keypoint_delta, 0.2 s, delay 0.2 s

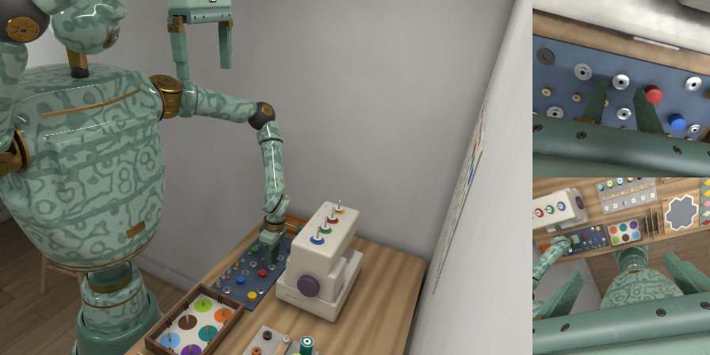R -101 135 669, 5 100 -3, -50 0 -87, 110. L 54 795 950, 0 100 -1, -49 -1 -87, 35. Base. Camera 847, 2 46 89, 100 -4 0

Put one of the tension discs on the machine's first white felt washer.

R500500500 L500510500 B500500500
